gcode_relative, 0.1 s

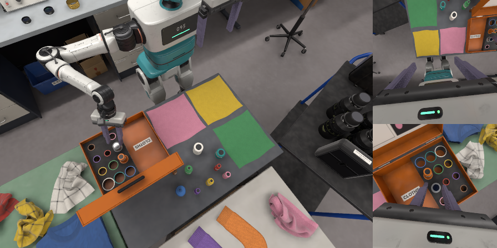R 367 -521 975, 32 -28 -91, -67 -75 -1, 47. L 372 -9 1339, 0 0 -100, 0 -100 0, 128. Base. Camera 758 -439 1849, -29 26 -92, 58 81 5

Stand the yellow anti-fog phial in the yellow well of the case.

T1 G91 G1 X8.1 Y18.4 Z4.4 A-0.2 B-0.5 C2.2 S47.3
